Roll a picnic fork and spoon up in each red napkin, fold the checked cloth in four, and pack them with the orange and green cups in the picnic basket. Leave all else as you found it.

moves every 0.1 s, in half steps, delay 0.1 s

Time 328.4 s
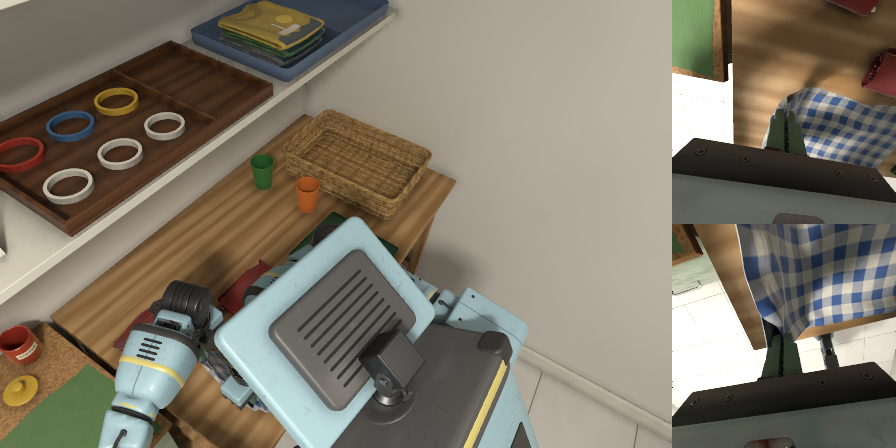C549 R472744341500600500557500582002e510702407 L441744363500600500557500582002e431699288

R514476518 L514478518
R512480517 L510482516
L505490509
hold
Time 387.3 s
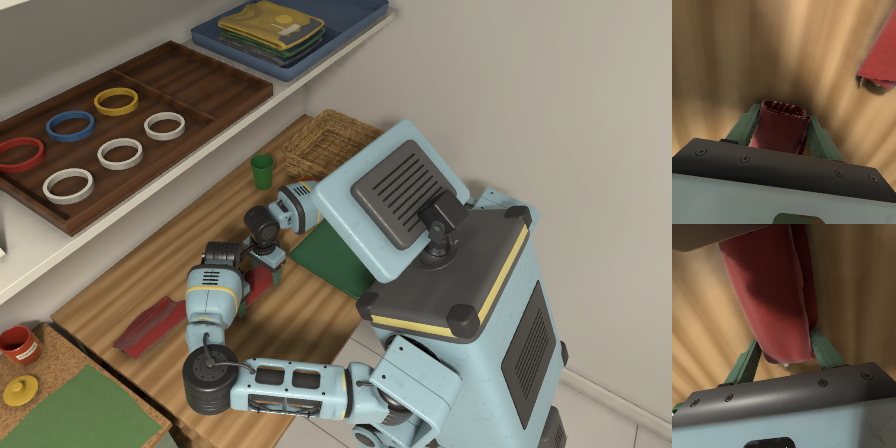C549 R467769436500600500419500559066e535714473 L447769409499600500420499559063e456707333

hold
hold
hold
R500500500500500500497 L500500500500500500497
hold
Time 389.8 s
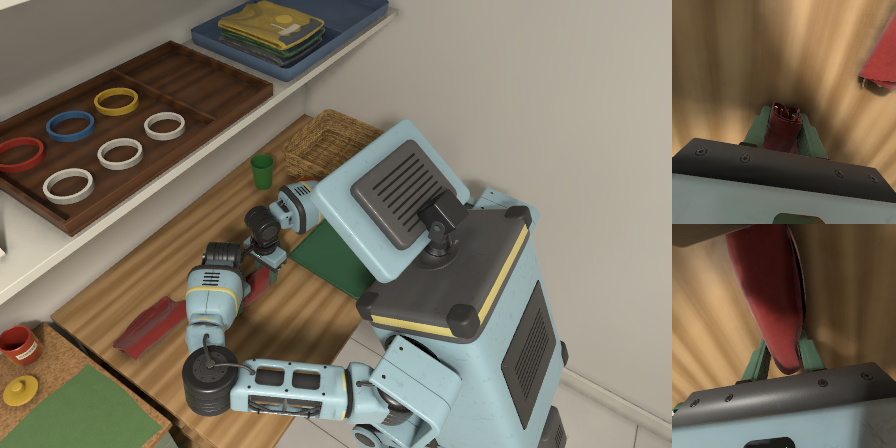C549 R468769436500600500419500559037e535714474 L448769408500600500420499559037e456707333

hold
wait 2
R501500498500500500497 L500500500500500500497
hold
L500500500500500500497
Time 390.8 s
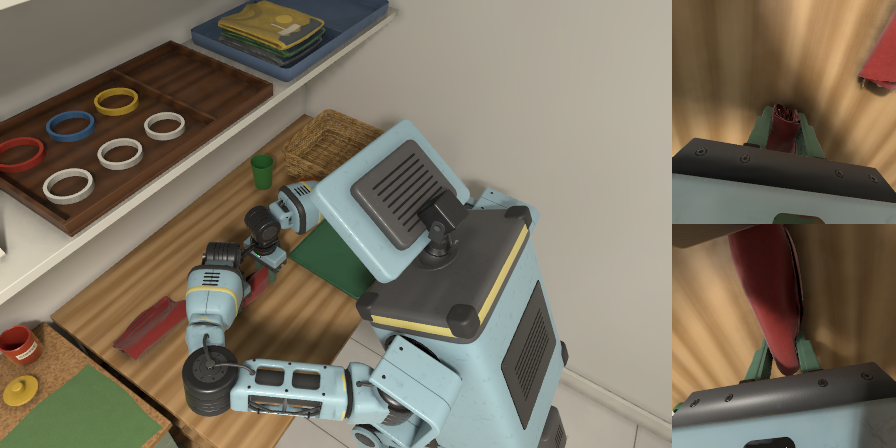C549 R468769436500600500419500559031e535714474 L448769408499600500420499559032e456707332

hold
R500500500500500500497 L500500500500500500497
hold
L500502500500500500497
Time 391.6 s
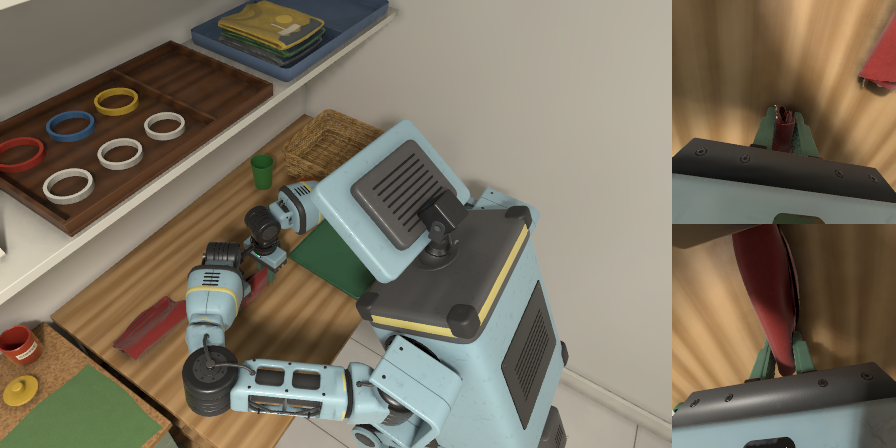C549 R468769436500600500419500559022e535714474 L448769408500600501419499559023e456707332

hold
R499500502500500500497
hold
hold
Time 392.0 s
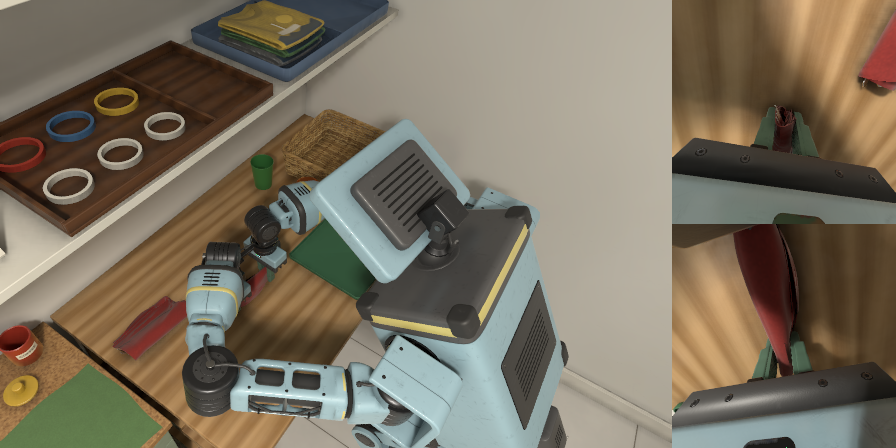C549 R468769436500600500419500559018e535714474 L448769408500600501419499559022e456707332

R500502500500500500497
hold
hold
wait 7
R499494502 L500496500
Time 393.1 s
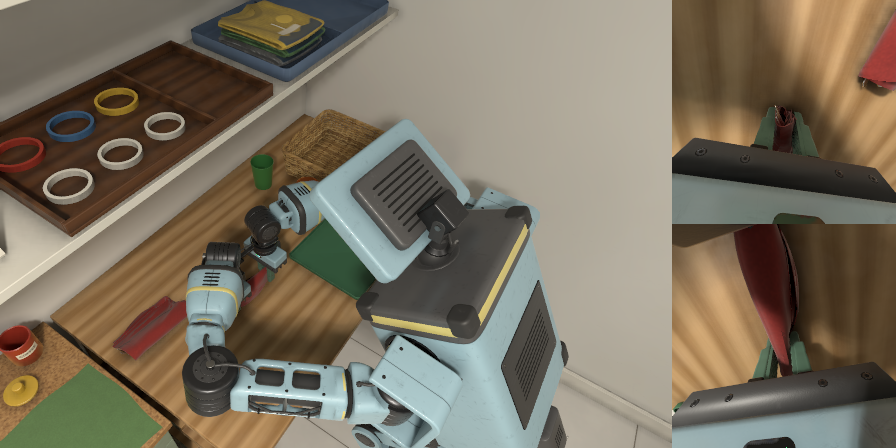C549 R468769436501600500419501559017e535715474 L448769408499600501419499559022e456707332

R499488502 L500490500
R499484502502500501497e499484502 L500486500498502499500
R500484500e499482502 L500482500e502488504
R500482500500500500497 L500480500e502482501
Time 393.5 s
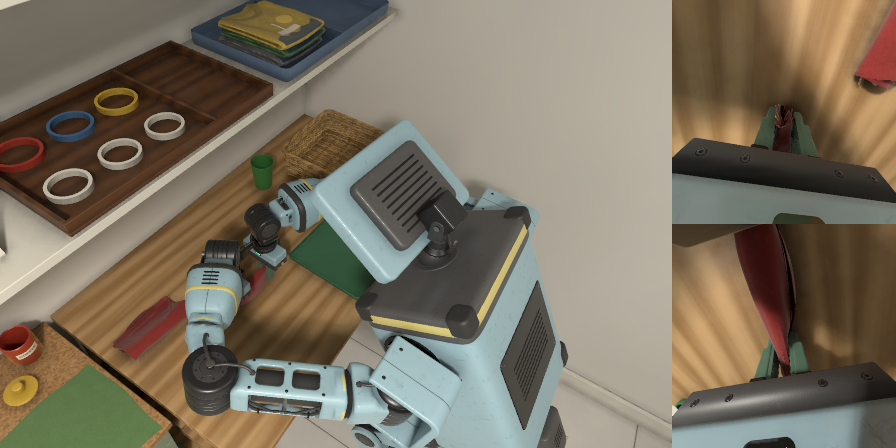C549 R468767436500600500419500559014e535713474 L448767408500600500419500559021e456706333

R499480502 L502478501
R497484500 L502484501
R498486499 L500486500
L500492500
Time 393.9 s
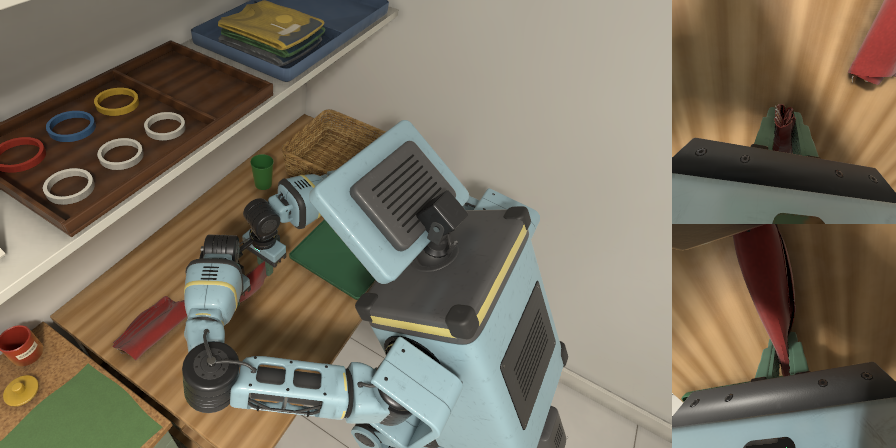C549 R468763436500600500419500559013e535710474 L448763408500600500419500559021e457703333

hold
L502500501498502499497
hold
L500500500500500500500
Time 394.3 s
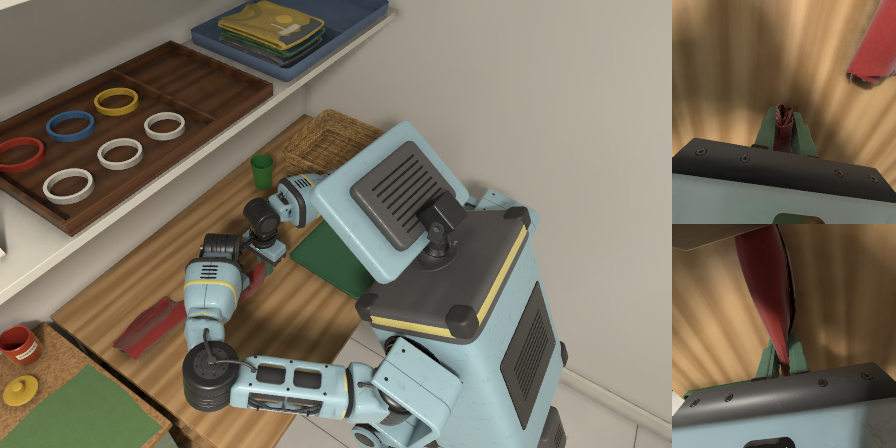C549 R468762436500600500419500559013e535710474 L448762408500600499420501560020e457703333

hold
hold
R500498500502500501497 L500500500500502500497
hold
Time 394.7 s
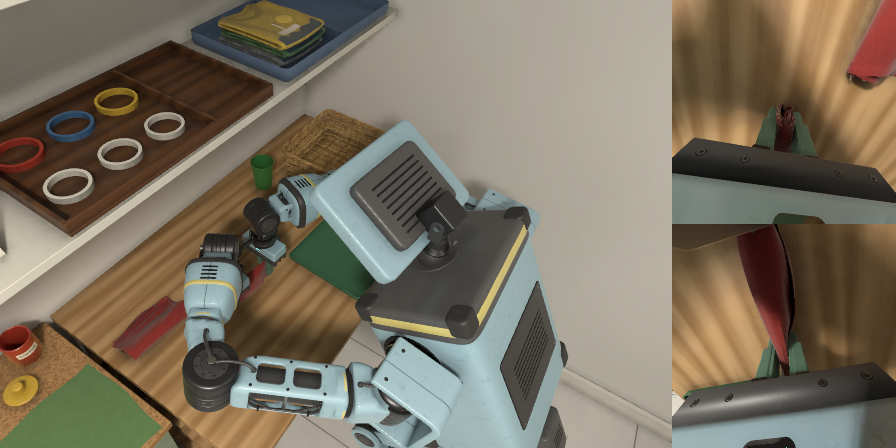C549 R468763436500600500419500559012e535710474 L448762408500600500420500559018e457703333

hold
R499500502
hold
L501500498
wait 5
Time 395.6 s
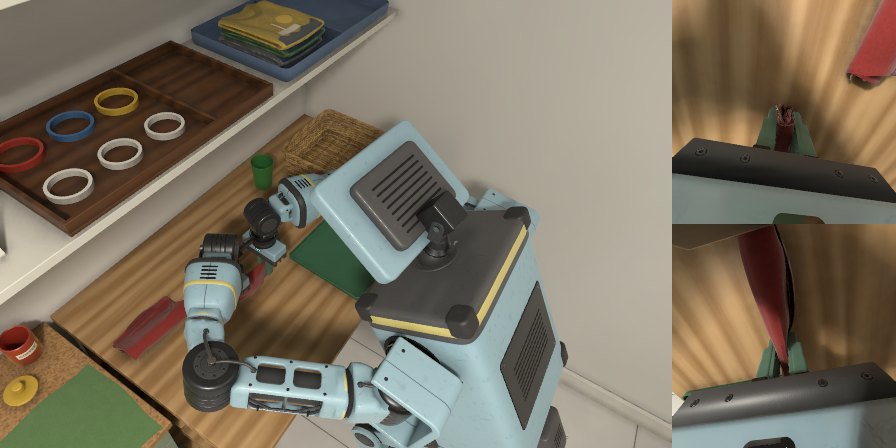C549 R468762436500600501419500559011e535710474 L448762408500600500420501560018e457703333

hold
hold
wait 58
R502486501500502500500 L502486501
R503472502 L502472501
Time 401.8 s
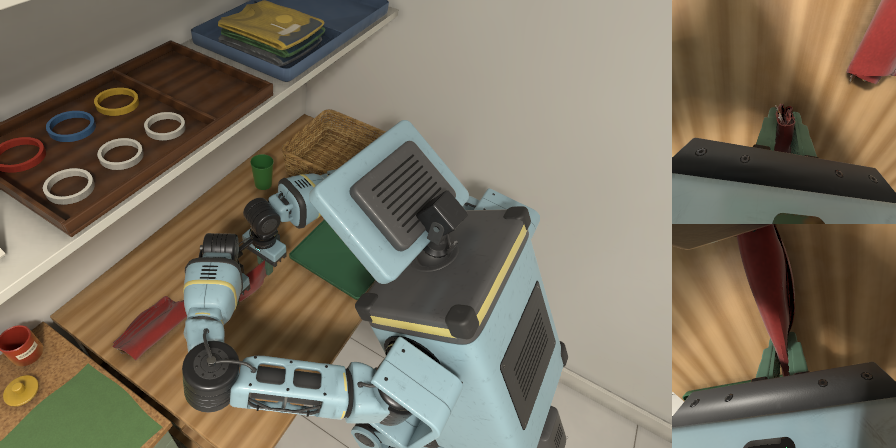C549 R468762436500600501419500559011e535710474 L448762408500600500420501560018e457703333

R502462504499502502500 L502462504
R502458504500504500500 L502460504
R502454504500504500500 L502454504500504500500
R503450502 L500450503
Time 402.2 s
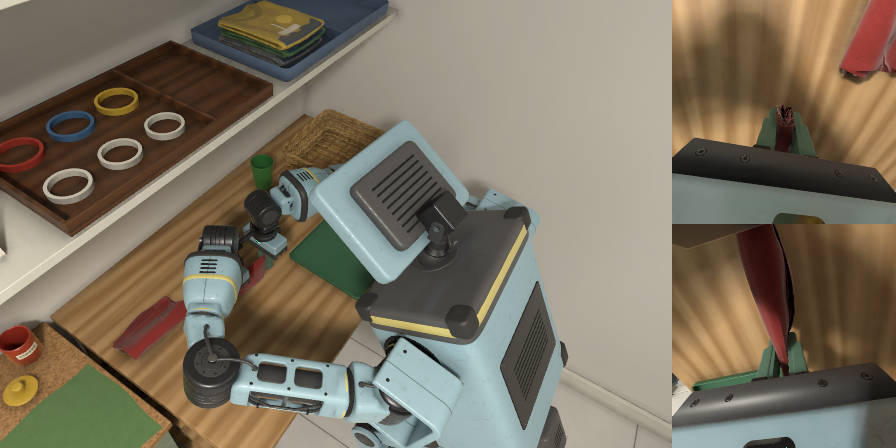C549 R469755436500600500420500560011e535706474 L448755409500600500420501560018e457700334

R505450504500502500500 L502450504
R503450505500504500500 L502450504499504502500e506472505
R502452504 L502454504e506474505
R503456502500504500500 L502456504e506476505
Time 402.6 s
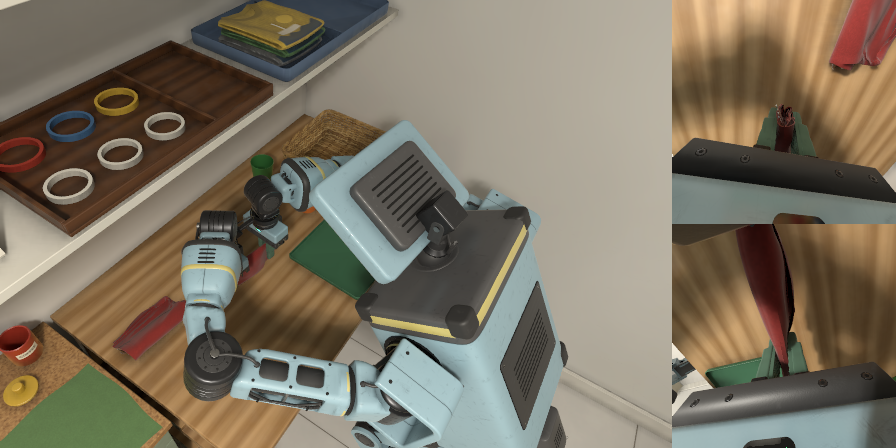C549 R469744437500600500421500562011e536701474 L448744410500600500421501561018e458695335

R503462502 L503462502502502501500
R503468502 L502468501
R502482501 L500482500500502500500
hold
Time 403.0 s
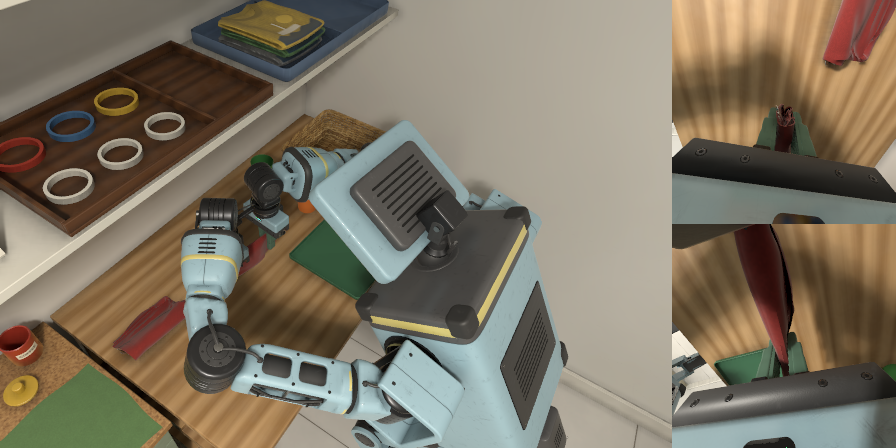C549 R470736437500600500422500563011e537697474 L449736411500600500422500562018e459691336

hold
hold
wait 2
B500500498
B501499495
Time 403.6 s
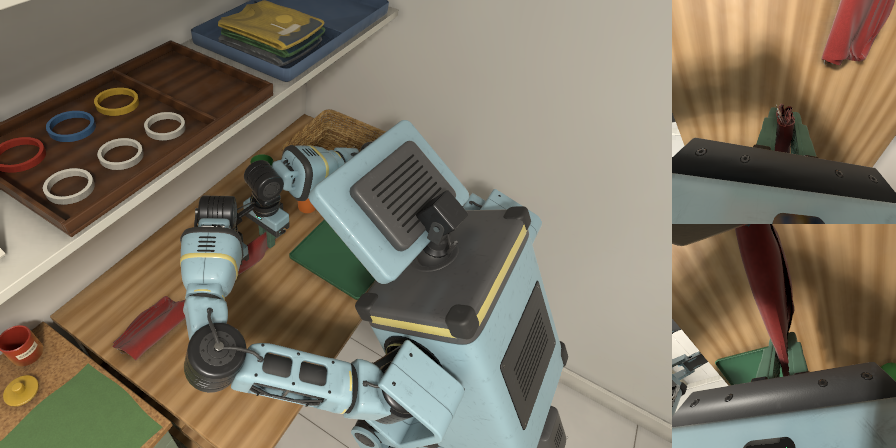C549 R470735437500600500422500563011e537696474 L449735411500600500422500562018e459691336

B501499493
B501499491
B501499489
B502498487
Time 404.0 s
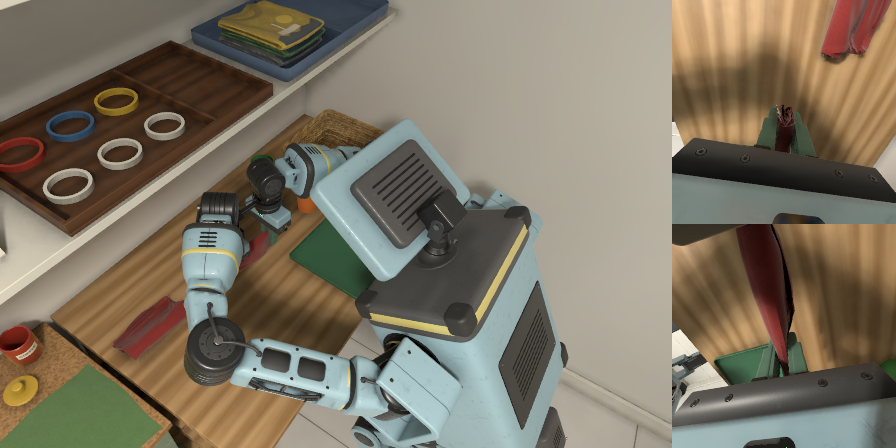C549 R471735440500600500423500564011e539696475 L450735414500600500423500564018e458691339

B502498486
B502498485
B502498484
B502498483
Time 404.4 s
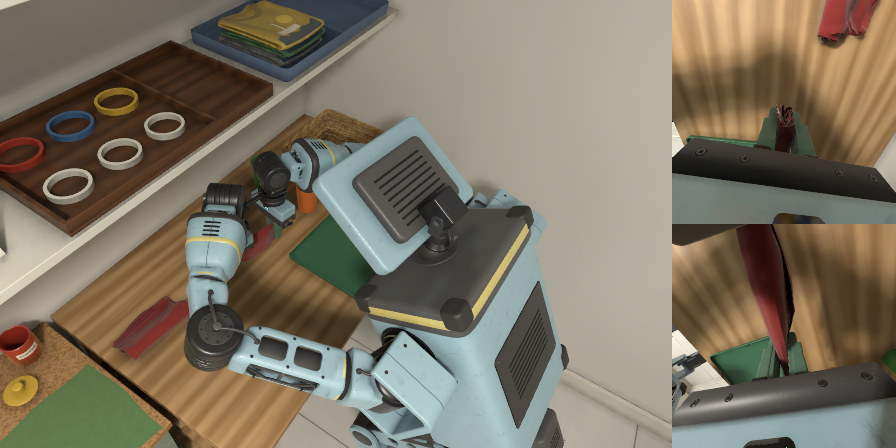C549 R474735447500600500426500568011e543696478 L451735421500600500426500567018e457691346

B502498483
B502498484
B502498485
B501498486
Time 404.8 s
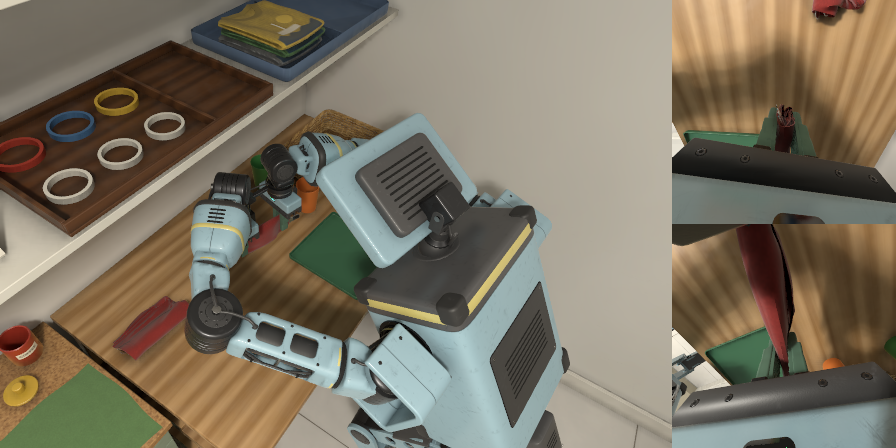C549 R477735453500600500429500571011e548696482 L453735429500600500429500570018e455691354

B501498487
B501498489
B501499491
L500500500 B501499493
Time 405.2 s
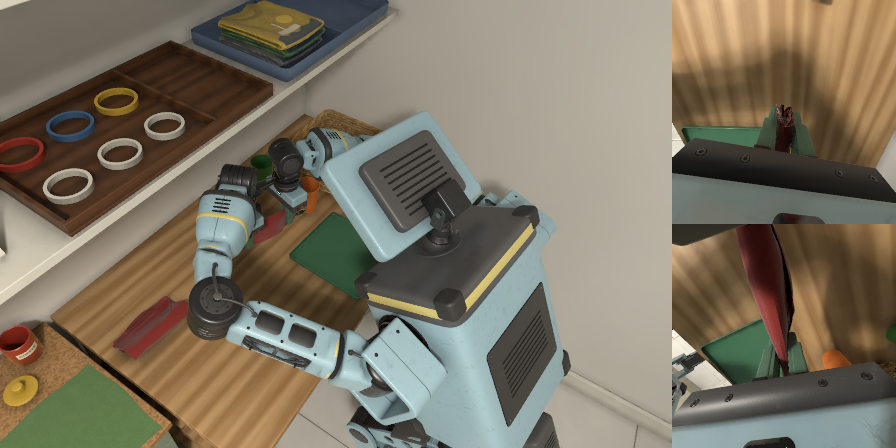C549 R481735459500600500433500574011e552696485 L456735436500600500432500574018e455691361

B501499496
hold
B500500499
B500500497
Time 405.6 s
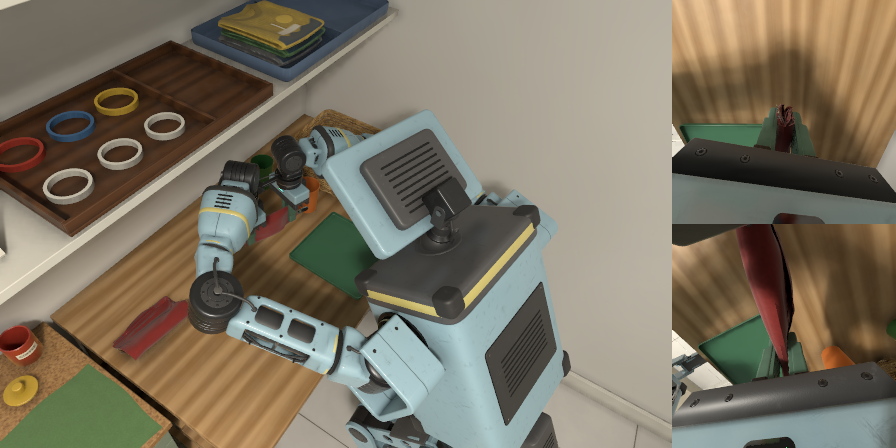C549 R482735461500600499434500575011e554696486 L457735439500600500433500575018e455691363

B501500494
B501499492
B501498489
B502498488
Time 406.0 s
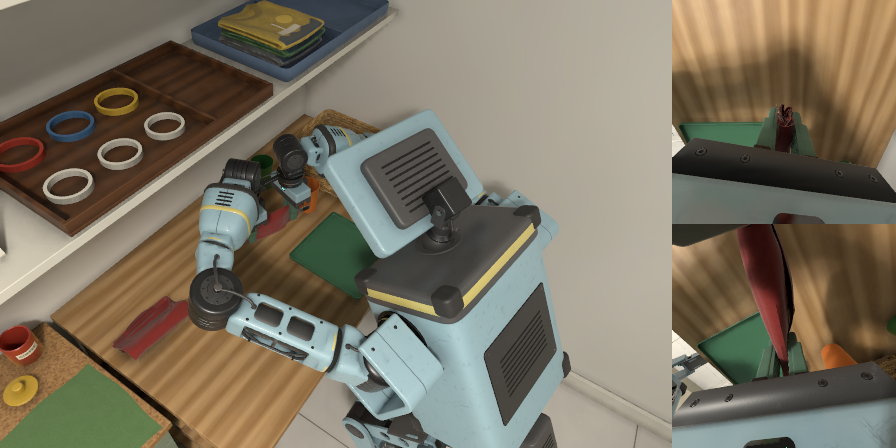C549 R484735463500600500435500576011e556696487 L458735441500600500435500576018e454691365

B502498486
B502498485
B502498484
B502498484
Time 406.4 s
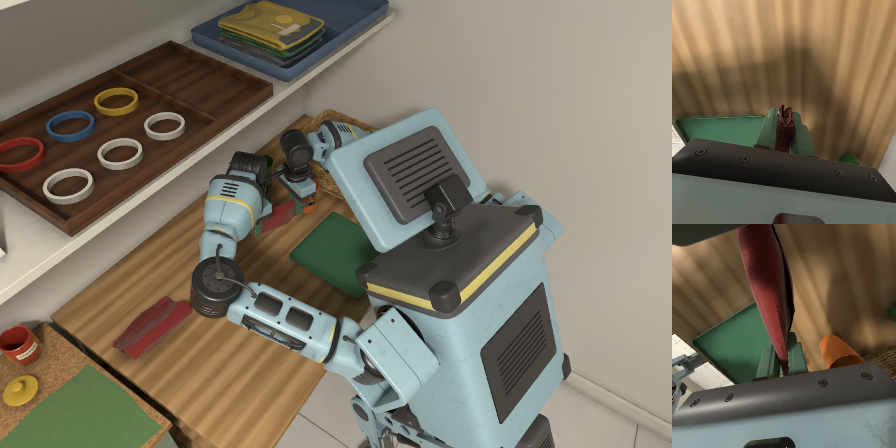C549 R487735468500600500438500578011e560696489 L460735447500600500437500578018e454691372

B502498483
B502498483
B502498485
B502498486
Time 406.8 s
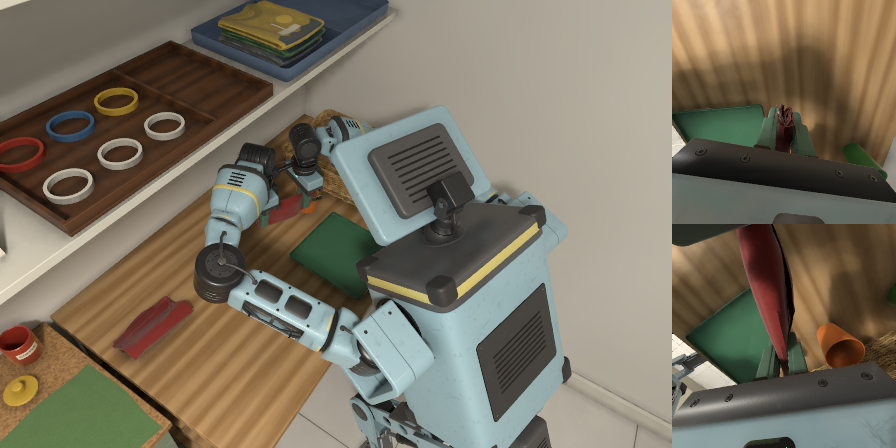C549 R492735475500600500442500582011e566696492 L465735456500600500442500581018e454691381

B501498487
B501499489
B501499491
B501499493
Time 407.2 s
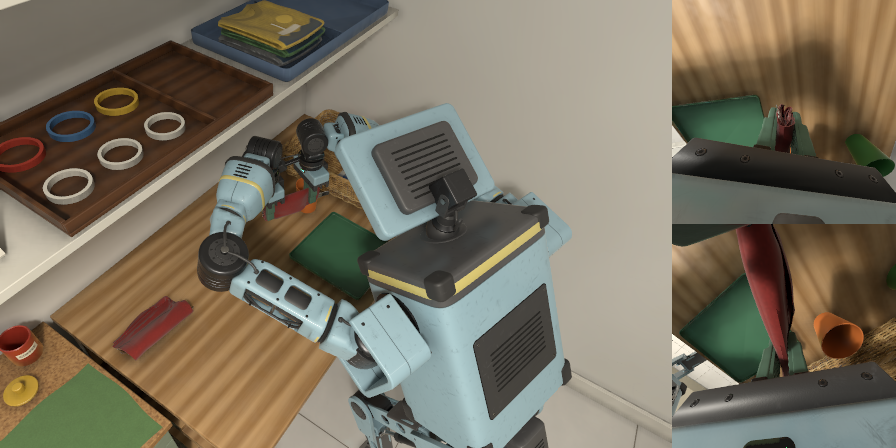C549 R496735480500600500446500584011e571696494 L468735462500600500445500584018e454691387

B501499495
hold
B500500499
B500500497
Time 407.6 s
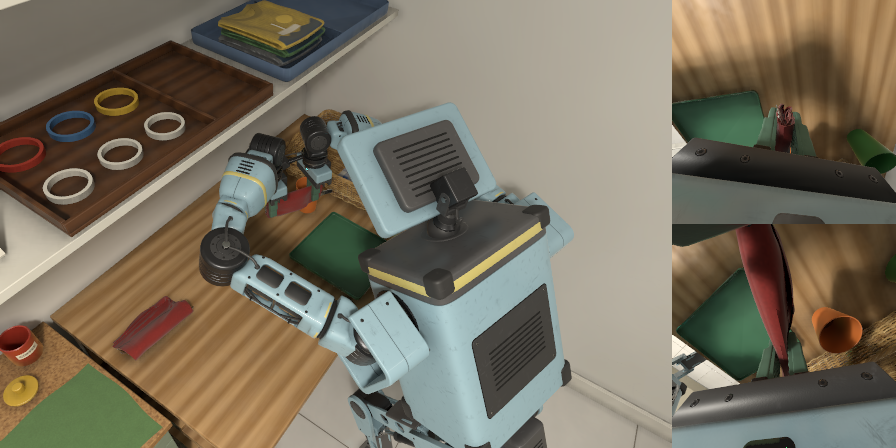C549 R498735482500600500447500585011e573696495 L469735464500600500446500584018e454691390

B501499494
B501499492
B501499490
B501498488
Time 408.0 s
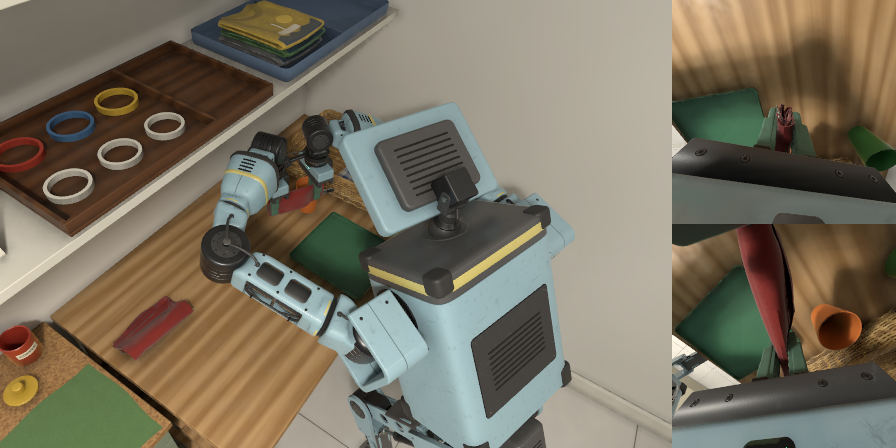C549 R500735484500600500448500586011e574696495 L471735466500600500448500585018e455691392

B502498487
B502498485
B502498484
B502498483
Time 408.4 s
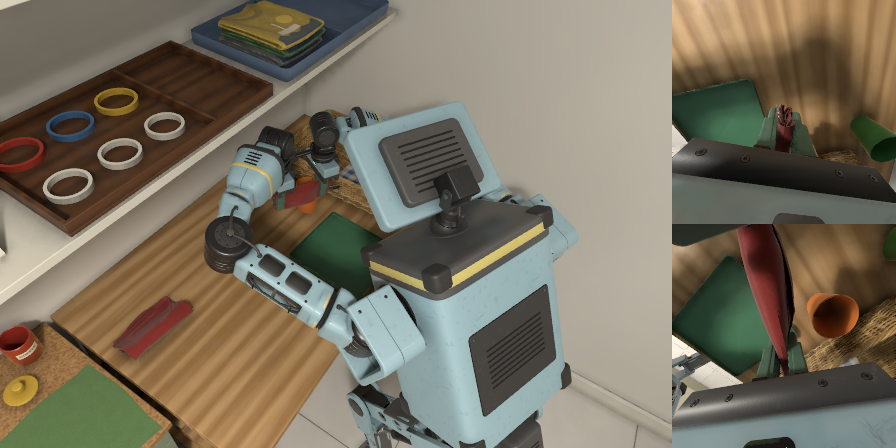C549 R504735489500600500452500588011e579696497 L474735472500600500451500587018e455691399

B502498483
B502498484
B502498485
B502498486
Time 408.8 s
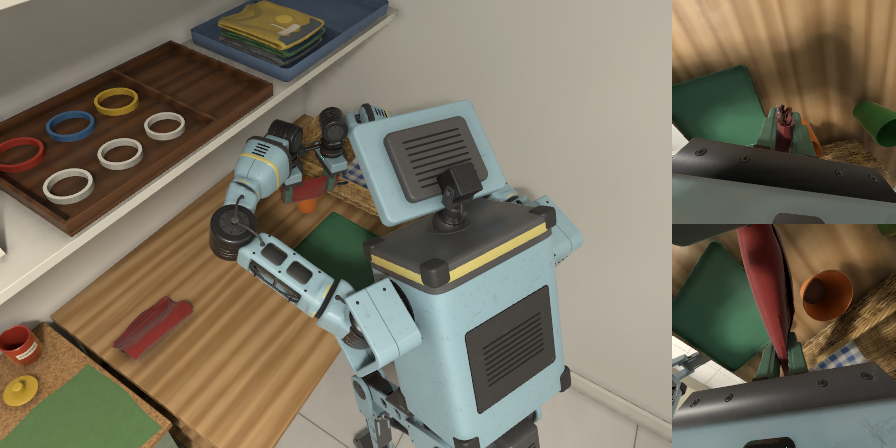C549 R510735494500600500456500590011e585696499 L479735479500600500456500590018e457691407

B501498487
B501498489
B501499491
B501499493
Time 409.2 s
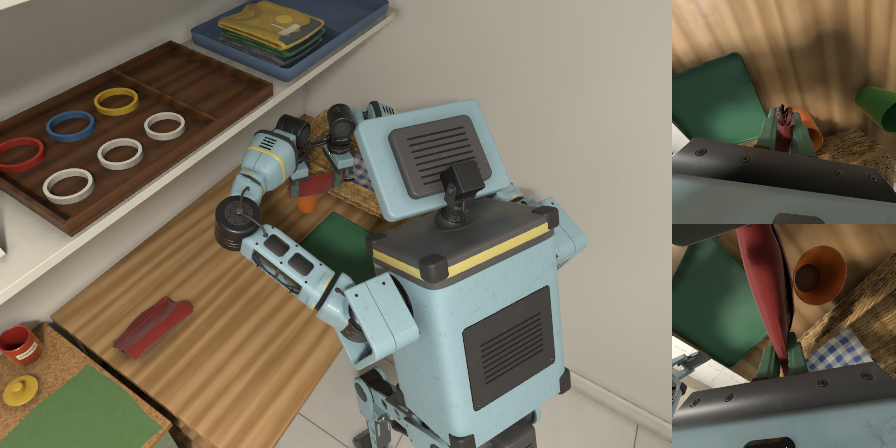C549 R515735498500600500460500592011e591696500 L484735485500600500459500591018e458691414

B501500495
hold
B500500499
B500499497
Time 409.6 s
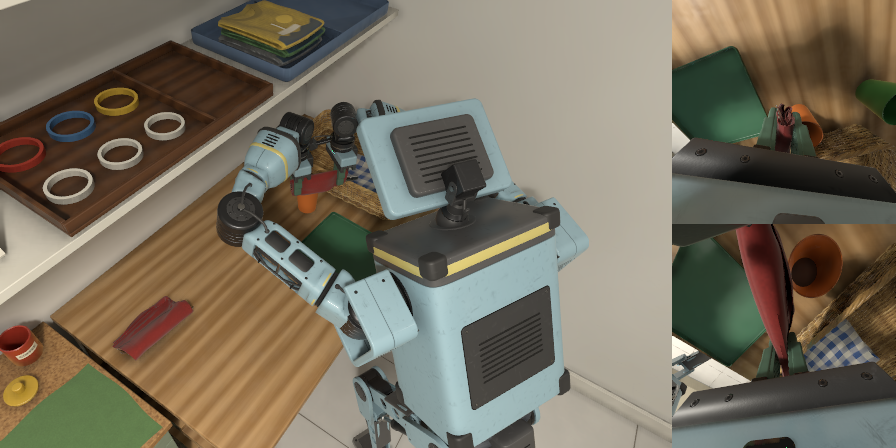C549 R517735500500600500461500592011e592696500 L485735487500600500461500592018e458691416

B501499494
B501499492
B501499490
B501498488
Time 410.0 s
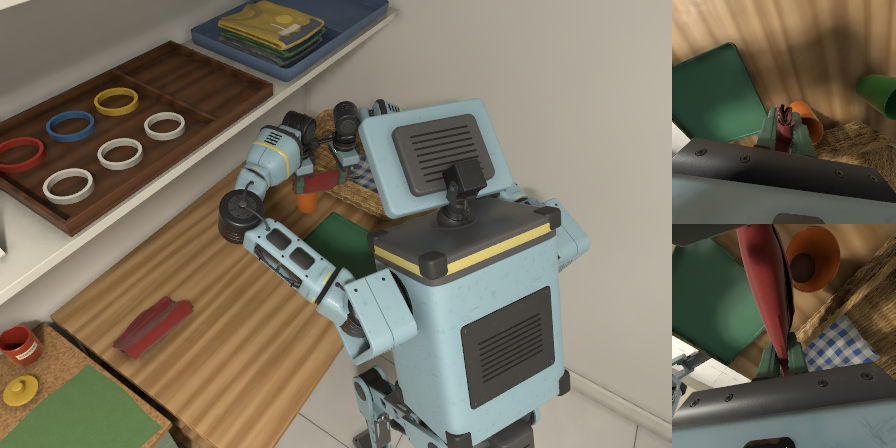C549 R519735502500600500463500593011e594696501 L487735489500600500462500593018e459691418

B502498487
B502498485
B502498484
B502498484
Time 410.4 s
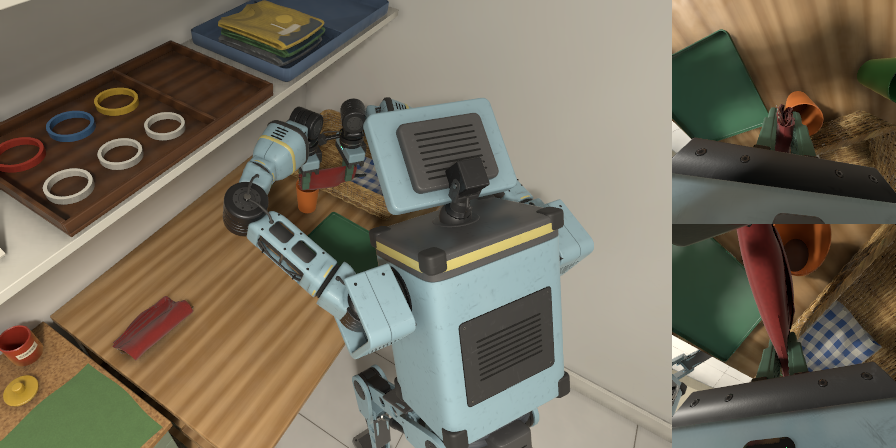C549 R524735505500600500467500594011e599696501 L492735494500600500466500594018e461691425

B502498483
B502498483
B502498484
B502498486
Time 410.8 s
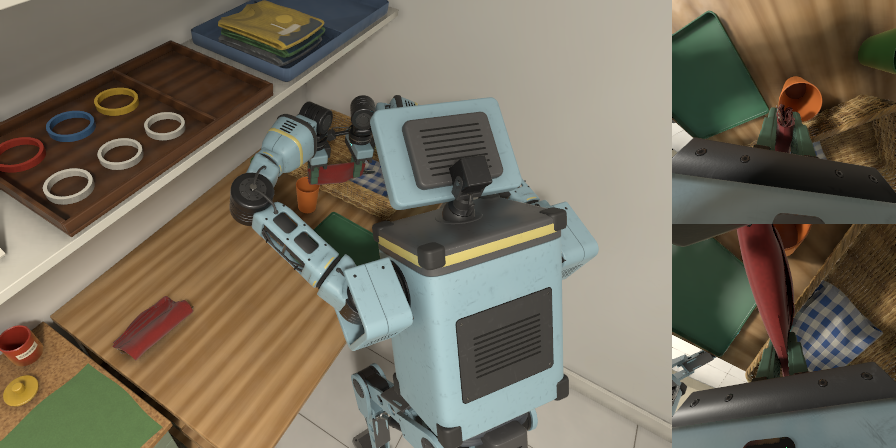C549 R530735510500600500472500596011e606696502 L498735500500600500471500596018e464691433

B502498487
B501498488
B501499490
B501499493
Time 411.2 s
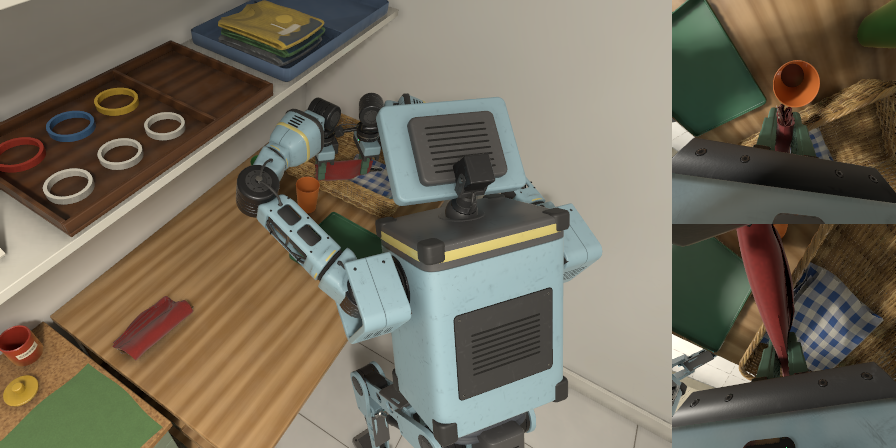C549 R536735514500600500476500597011e611696503 L503735505500600500475500597018e466691439

B501499495
hold
B500500499
B500500497
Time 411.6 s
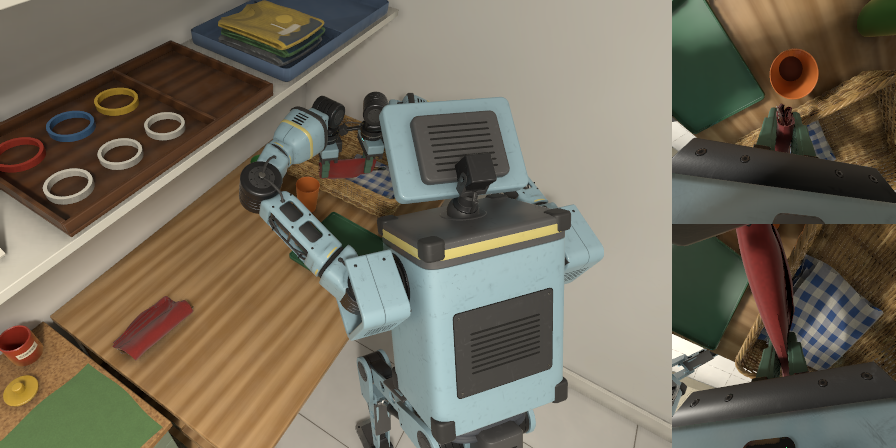C549 R538735515500600500477500597011e613696503 L505735507500600500477500597018e467691442

B501500494
B501499492
B501498490
B501498487
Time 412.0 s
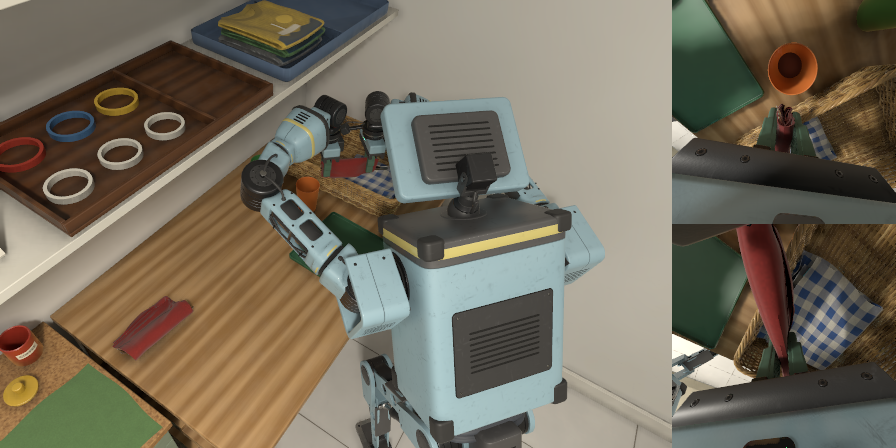C549 R540735516500600500479500598011e615696503 L507735509500600500478500598018e468691444

B502498485
B502498484
B502498484
B502498484
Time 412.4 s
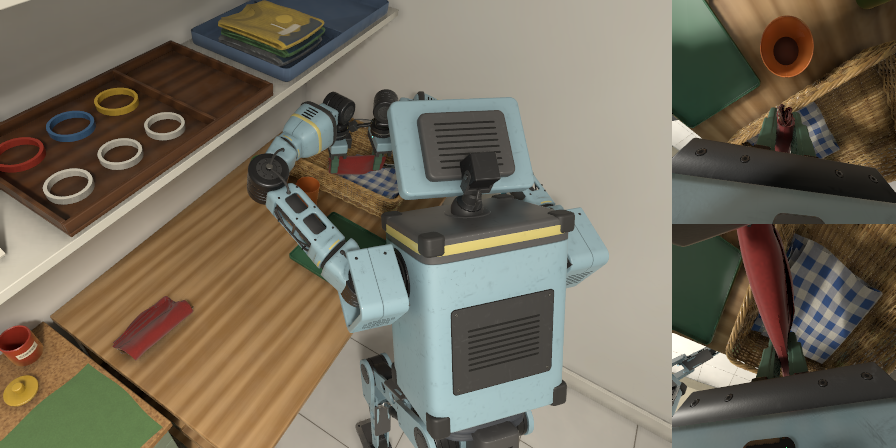C549 R547735519500600500483500599011e620696503 L513735513500600500482500598018e471691450

B502498485
B502498485
B502498487
B501499489
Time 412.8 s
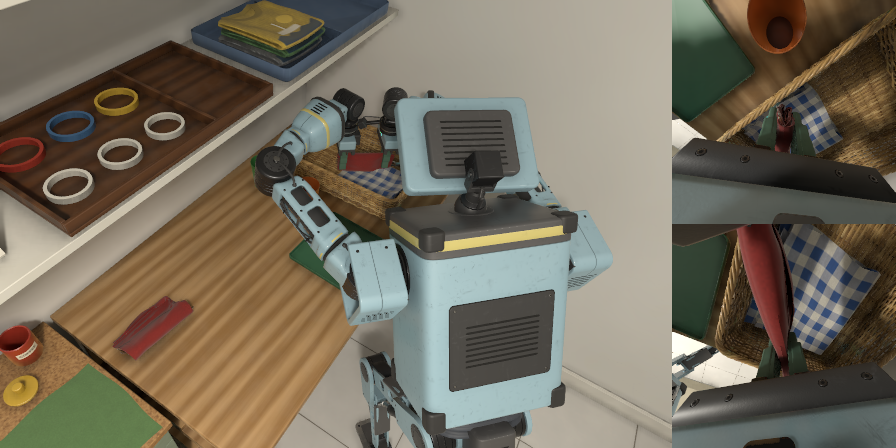C549 R553735522500600500488500599011e626696502 L520735518500600500487500599018e475691457

B501499491
B501499493
hold
hold
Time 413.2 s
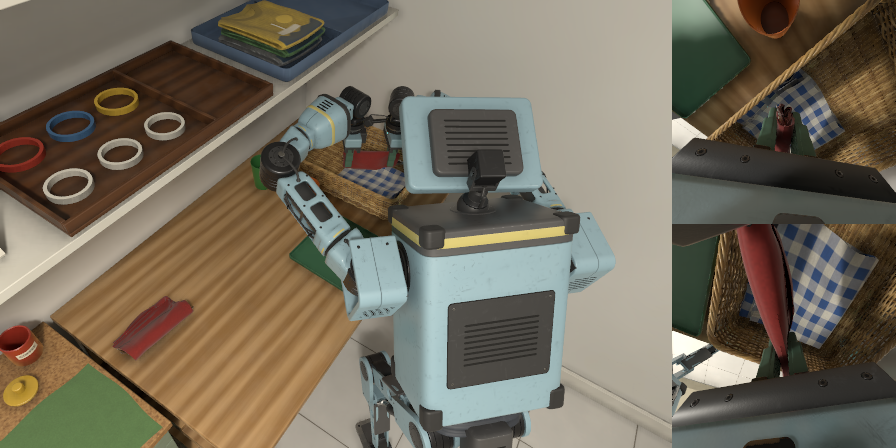C549 R558735524500600500491500600011e630696502 L524735521500600500490500599018e477691461

hold
hold
hold
R500500500 L500500500500500500500
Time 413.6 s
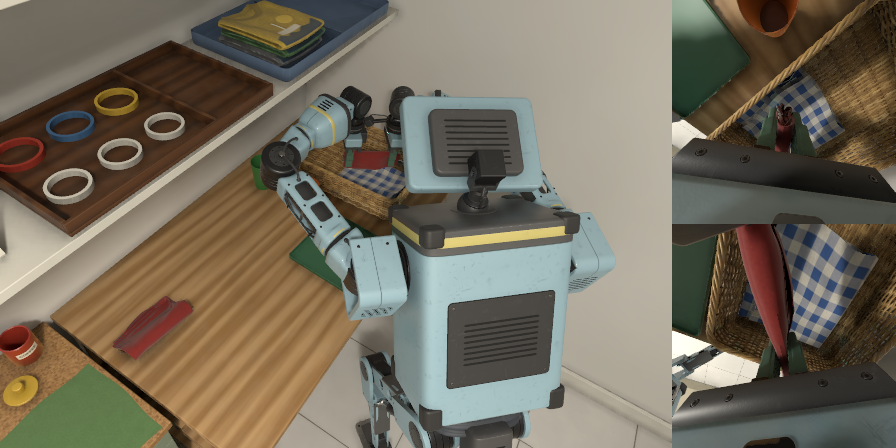C549 R558735524500600500491500600011e630696502 L524735521500600500490500599018e477691461

hold
hold
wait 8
R502500504500504500500 L501500508500506500500
R502500507500510500500 L502500517502512501500
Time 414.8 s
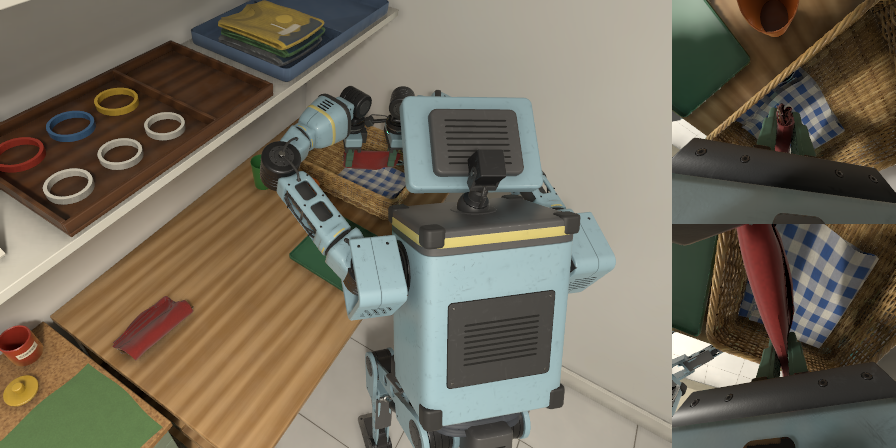C549 R558735524500600500491500600011e630696502 L524735521500600500490500599017e477691461

R504500508503512500500 L503500522502514501500
R505500509503514500500 L504500524503514500500
R505502509503516500500 L505502526503514500500
R504504511503516500500 L503504528503516500500
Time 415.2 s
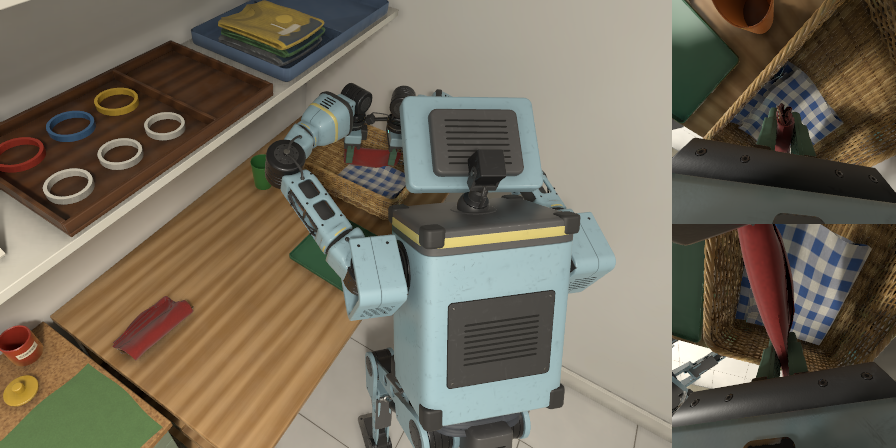C549 R558735526500600501499499600011e631696502 L524735526500600501499499600017e480691464

R504504511503516500500 L505504529503518500497
R506502512501518498500 L507504531502520501500
R506504512501518498500 L508506532502520501500
R506506512503520500500 L510506533503520500500
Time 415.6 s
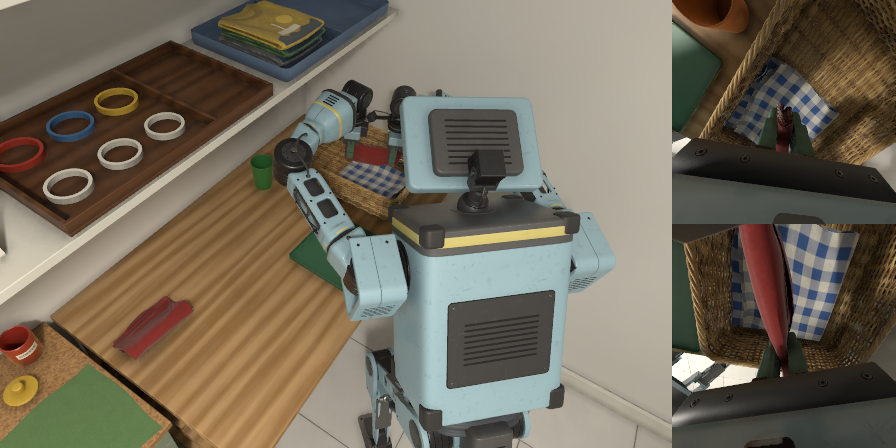C549 R560736528501600502513498599011e631697502 L526736533500600502513498599016e484692468

R506508512503520500500 L511508534501520498500
R506510512500520500500 L513510535500520500500
R505514514500520500500 L513514538502522501500
R505516514500520500500 L513516538502522501500
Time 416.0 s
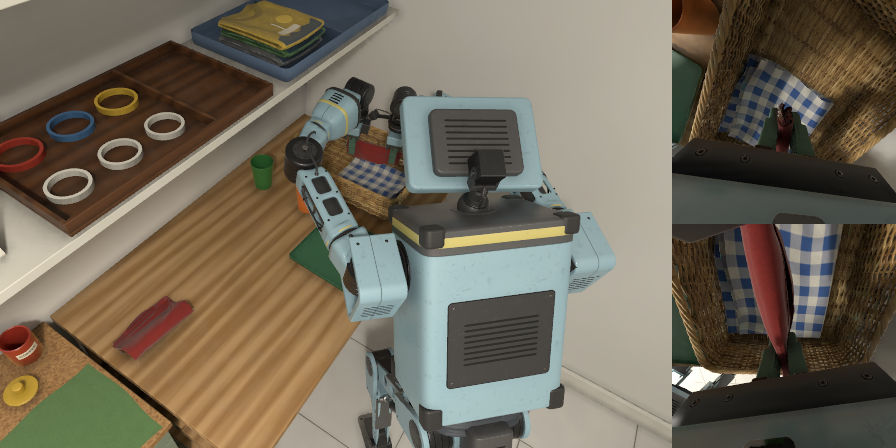C549 R561738531501600503528497596011e631698503 L528738541501600503528497596016e491694472

R504520511500522500500 L514520537500522500500
R504524511500522500500 L514524534500522500500
R504524511500520500500e504504501 L512526530500520500500
R505526509500516500500 L510526523500518500500
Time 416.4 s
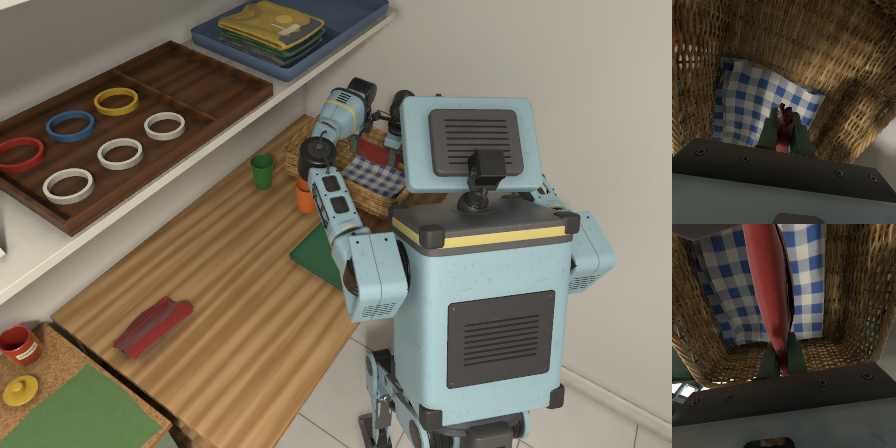C549 R562743534501600503543497590011e631700503 L531743549502600502543497590016e500697477

R504528508499512502500 L508528519500514500500
R504534508499508502500 L508534516499508502500
R505534507497506500500 L507534513498506503500
R503536502496506502500 L505536509498506503500
